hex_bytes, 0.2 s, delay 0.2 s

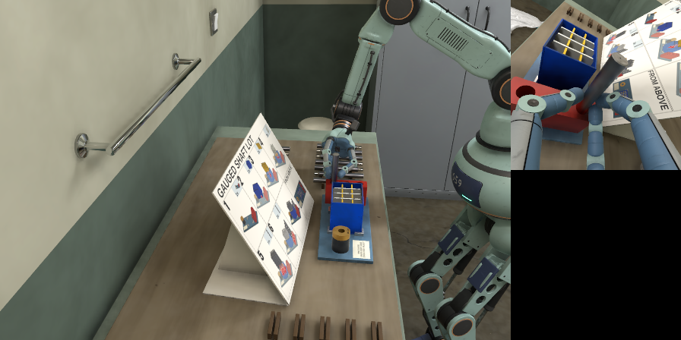R 192 641 1168, -31 37 -88, -95 -1 33, 13, tips 0 -25 146, 8 4 146, -9 5 147. Base. Camera 750, -1 47 88, 100 3 0

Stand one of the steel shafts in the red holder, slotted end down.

80481C62D68772F86AD3D8007C4803871846804791841800800800800
